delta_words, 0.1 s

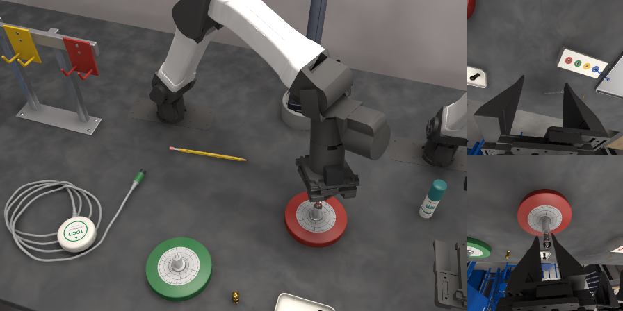R 144 750 520, 4 94 -33, 99 0 13, 25. L 347 716 349, -2 100 3, 98 3 -22, 75. Camera 827, -1 77 64, 100 2 0

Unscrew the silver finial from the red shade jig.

R right 4 up 1 near 2 cw 25 close 1 L right 0
